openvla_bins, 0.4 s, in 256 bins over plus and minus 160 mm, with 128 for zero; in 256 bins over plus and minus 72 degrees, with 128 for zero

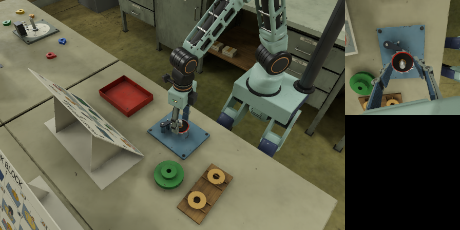R 31 27 993, -1 68 74, 52 -62 58, 66. Base. Camera 835, 0 -67 -74

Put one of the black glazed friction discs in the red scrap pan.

128 130 130 128 128 128 121 128 128 128
